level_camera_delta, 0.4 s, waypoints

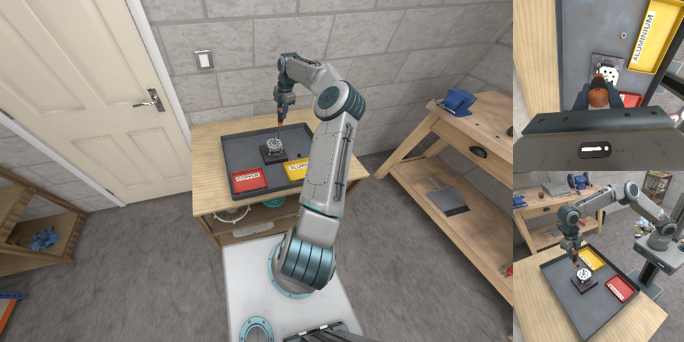R 124 497 739, 0 100 0, 48 0 -88, 31. Base. Camera 756, 0 79 61, 100 0 0

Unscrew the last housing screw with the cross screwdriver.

R499492499499457501469 B500500500
